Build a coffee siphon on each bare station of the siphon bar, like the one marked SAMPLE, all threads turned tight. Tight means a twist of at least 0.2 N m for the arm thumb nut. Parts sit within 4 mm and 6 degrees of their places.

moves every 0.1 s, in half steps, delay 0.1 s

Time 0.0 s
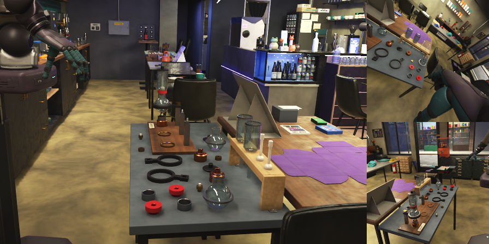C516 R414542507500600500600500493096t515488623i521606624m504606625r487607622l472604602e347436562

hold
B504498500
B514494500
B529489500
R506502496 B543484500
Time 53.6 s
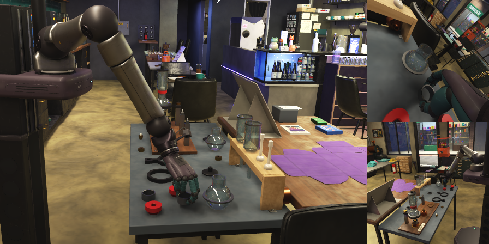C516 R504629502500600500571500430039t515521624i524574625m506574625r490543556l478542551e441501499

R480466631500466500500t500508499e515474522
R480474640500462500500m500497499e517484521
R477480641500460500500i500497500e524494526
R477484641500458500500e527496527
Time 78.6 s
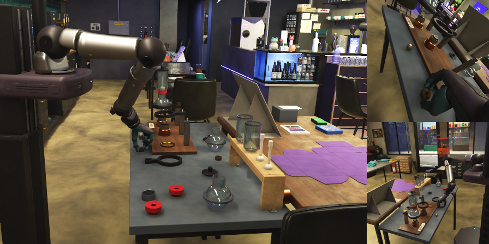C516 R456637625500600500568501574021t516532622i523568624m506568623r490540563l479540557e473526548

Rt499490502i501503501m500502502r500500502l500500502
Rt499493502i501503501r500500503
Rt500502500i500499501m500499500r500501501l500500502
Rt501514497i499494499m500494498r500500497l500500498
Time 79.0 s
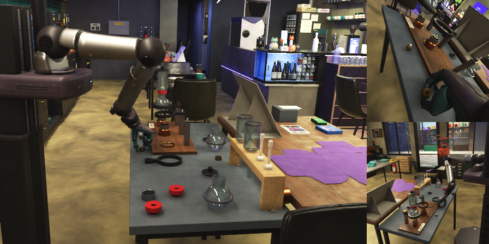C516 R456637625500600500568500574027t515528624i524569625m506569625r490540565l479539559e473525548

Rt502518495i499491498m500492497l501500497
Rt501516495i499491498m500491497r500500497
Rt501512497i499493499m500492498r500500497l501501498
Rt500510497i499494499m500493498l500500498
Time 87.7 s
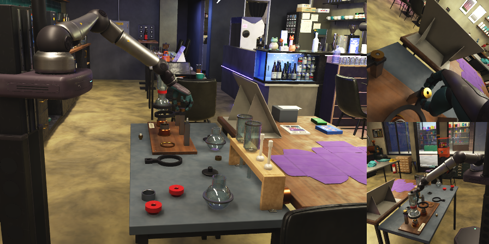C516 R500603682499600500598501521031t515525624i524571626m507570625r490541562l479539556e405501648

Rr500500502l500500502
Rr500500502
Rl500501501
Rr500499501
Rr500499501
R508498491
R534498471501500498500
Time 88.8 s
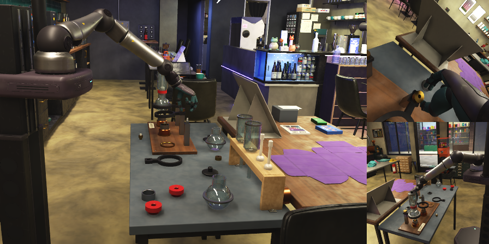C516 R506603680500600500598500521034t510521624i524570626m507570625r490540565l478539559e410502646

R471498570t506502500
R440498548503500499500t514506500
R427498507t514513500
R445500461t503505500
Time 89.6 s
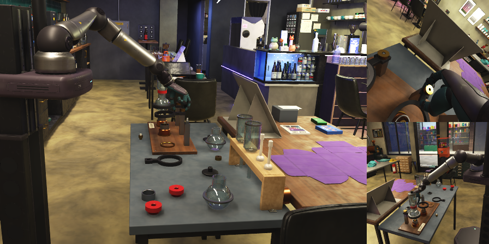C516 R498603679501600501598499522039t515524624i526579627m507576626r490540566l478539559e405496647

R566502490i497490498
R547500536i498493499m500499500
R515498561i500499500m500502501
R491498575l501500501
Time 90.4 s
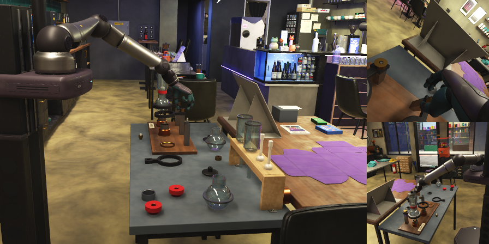C516 R499603688500600500598500521031t516523625i524570625m506570625r490540566l479539560e403505649

R483496434t499500500
R505500419
R523502418m498492498
R551502448m498487497
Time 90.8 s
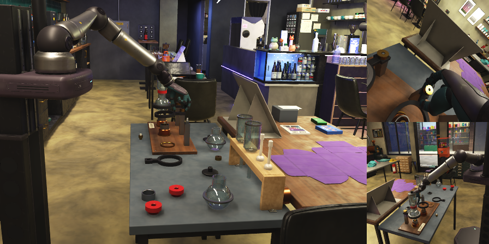C516 R498603679501600501598499522038t516524625i527579626m507575626r490540566l479539560e405496646

R566502490i497490499e549536498
R547500536i498493499m500499500
R512500562i499499500m500502501
R491498575i500501500
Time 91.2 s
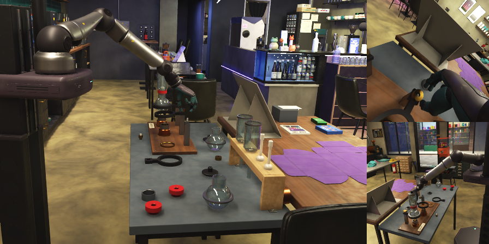C516 R506604679500600500598500521032t510522625i523569625m506569625r490540566l479539560e410502646

R473496571
R442496547t511507500
R429496502t509511499
R446498459t502503500
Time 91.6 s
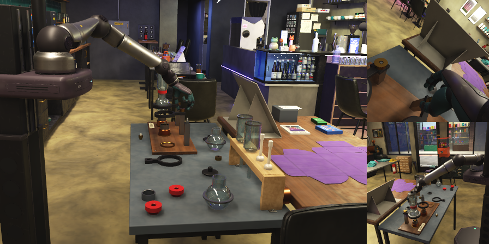C516 R499604688500600500598500521032t517523625i524570625m506570626r490540566l479539560e403505649

R481496433t499500500
R505500419t498499500
R525502417m498492498
R554502447m498486497
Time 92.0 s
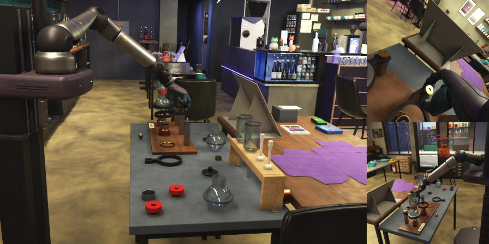C516 R498603679501600501598499522039t516523624i526579626m506575627r490540566l479539560e405496646

R567502488i497489499m499492497
R547498536m500499499
R512500562i500499500m500502501e487564520
R491498575
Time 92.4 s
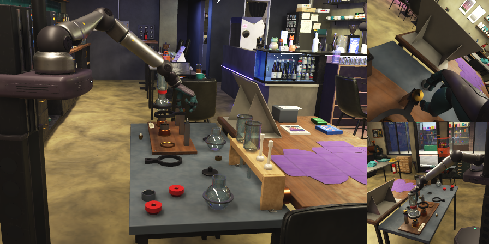C516 R506604679500600500598500521032t510522624i523569625m506569625r490540566l479539560e411502646

R471496570
R442496547t511507500
R429498504t509512500
R448498460t502503500
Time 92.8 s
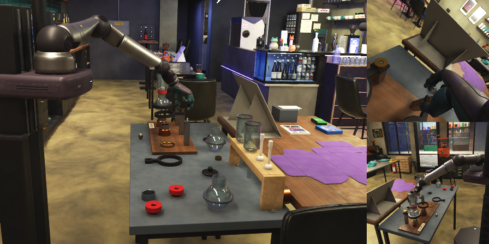C516 R499604688500600500598500521031t516524624i524570626m506570626r490540566l479539560e403506649

R481496433t499500500
R507498415m500498499
R525502417m498493498
R554502447m498486497
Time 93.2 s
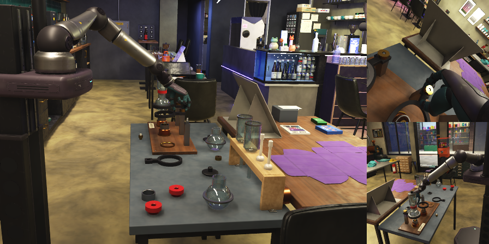C516 R498603679501600501598499522039t516524624i526579627m507576627r490540566l479539560e405496646

R567502488i497490499m499492498
R548498534i499494499m500499500
R513498560i500499499m500502500
R491498575i500501500e469564521
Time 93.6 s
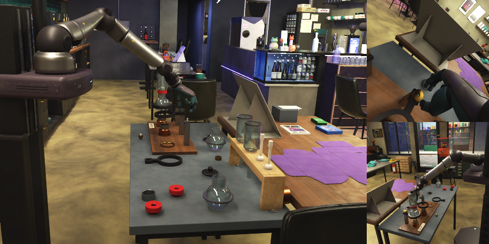C516 R506604679500600500598500521032t511522624i524569625m506569625r490540566l479539560e411501646

R481496564m500501500
R474496519t511506500
R473496473t510512499
R476498455t502504500
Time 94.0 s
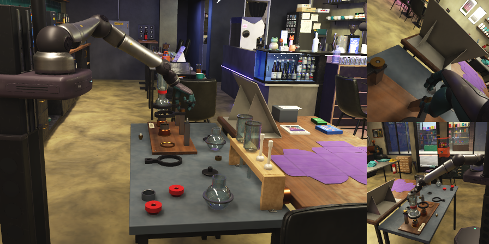C516 R502604685500600500598500521032t516523624i524571625m506570625r490540566l479539560e406505648

Rt499501500
Rt498499500
hold
hold
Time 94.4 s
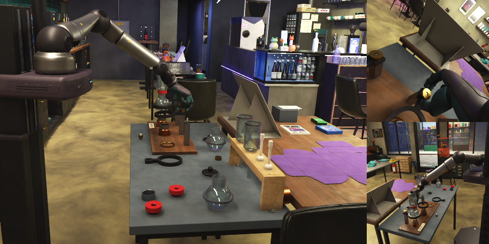C516 R501603682500600500598500521032t515524624i524571625m506570625r490540566l479539560e406502647

hold
R523498477
R543498462
R536498483
R510498522
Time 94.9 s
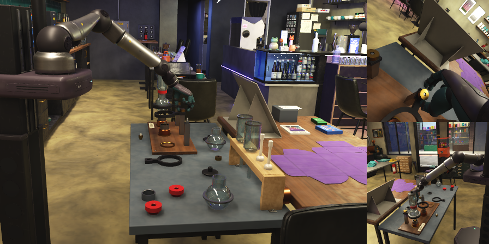C516 R505604678500600500598500521033t515522624i524571625m506570625r490540566l479539560e411500646

R489498561
R479498574
R449496556t509505501
R427496522t512512500
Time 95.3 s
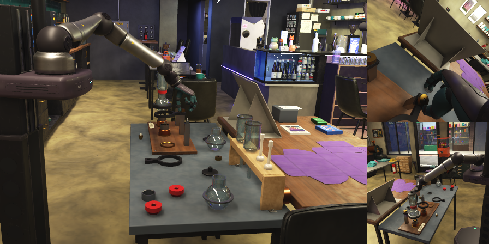C516 R504604686500600500598500521040t510515624i524571625m506570625r490540566l479539560e407506648

R439498471t504506500
R472496440t500501500
R501498422t498499500
R516502413
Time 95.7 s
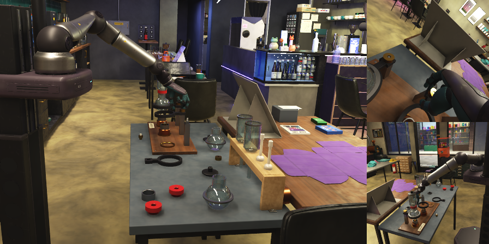C516 R496603685501600501598499522035t516524625i524571625m508578627r490540566l479539560e403499648

R543502438m497488498
R566502474i498491499m499489498e553526495
R555500524i498490499m500498500
R523500556i500498500m500501500
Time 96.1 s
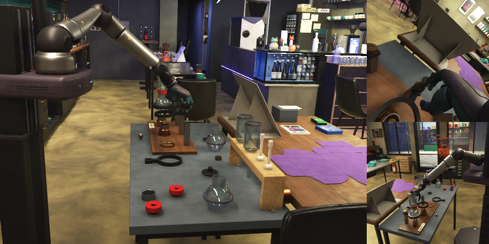C516 R504603676500600500598500521031t515524624i524571625m506568625r490540566l479539560e411499645

R494498574
R484496572
R477496533t510504500i500501500
R472496485t513511500
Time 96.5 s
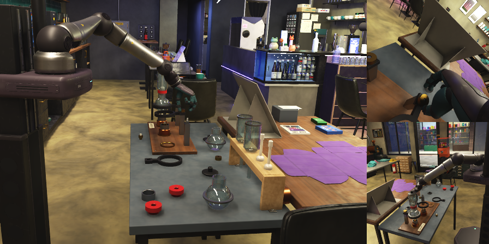C516 R504604686500600500598500521040t509515625i524569626m506570625r490540566l479539560e407507648

R475498456t505506500
R482496466t500501500
Rt498499500
hold
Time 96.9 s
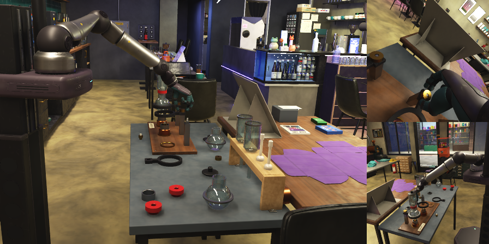C516 R501603682500600500598500521031t517524624i524570626m506570625r490540566l479539560e406501647

hold
hold
R524498476
R543498462
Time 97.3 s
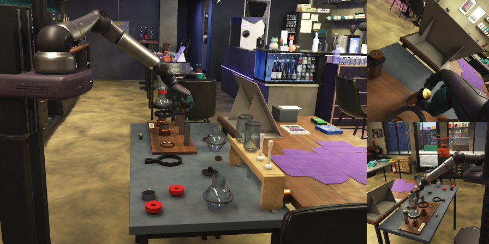C516 R501604681500600500598500521032t515523624i524570626m506570625r490540566l479539560e406501647

R537498481
R510498522
R489498561t500501500
R478496575
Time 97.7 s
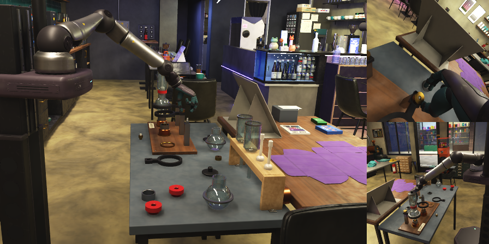C516 R506604681500600500598500521035t507520624i524570626m506570625r490540566l479539560e410503647

R449496556t509505500
R425496522t513512500
R439500471t505506500e450472504
R472496440t500501500
